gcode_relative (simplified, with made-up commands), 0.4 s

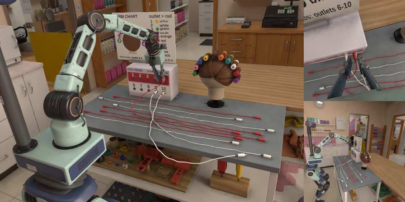R 700 -74 161, 34 1 -94, 3 -100 0, 22. Base. Camera -585 -711 702, 79 43 -43, 45 -89 -8

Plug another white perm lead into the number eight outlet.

G91 G1 X-32.4 Y33.2 Z24.6 A-0.7 B0.8 C15.7 S21.8
